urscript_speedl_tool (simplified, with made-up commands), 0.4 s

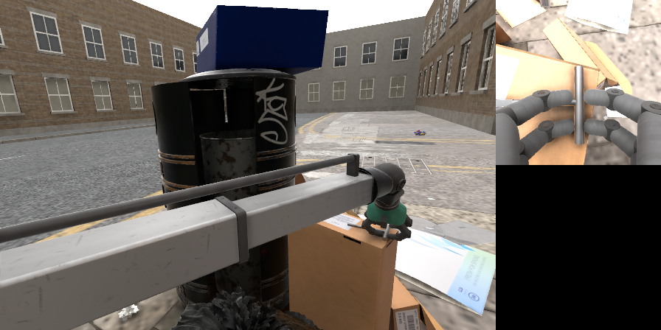R 400 386 666, 31 84 45, 82 0 -57, 10, tips 18 -13 131, 18 13 130, -18 14 130, -18 -13 131. Camera 951, -1 24 97, 100 4 0

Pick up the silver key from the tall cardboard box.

speedl(in_tool([0.000, 0.000, 0.000, 0.00, 0.00, 0.00]), a=5)
rq_move(255)
set_thumb([0.000, 0.012, 0.000])
set_index([0.000, -0.013, 0.000])
set_middle([0.000, 0.007, 0.001])
set_ring([0.000, -0.002, 0.000])
